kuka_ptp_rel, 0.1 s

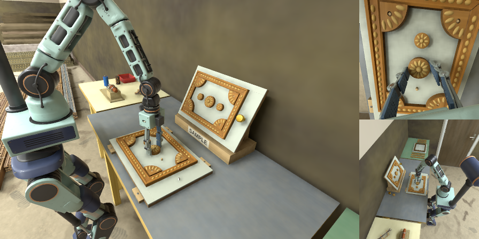R joints 15 34 -19 123 22 25 18, 372 -218 25, 0 -3 -100, 93 36 -1, 57. Torso joints 387. Base. Camera 69 -837 558, 50 71 -49, 83 -56 4

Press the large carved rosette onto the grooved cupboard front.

GRIP(69.8)
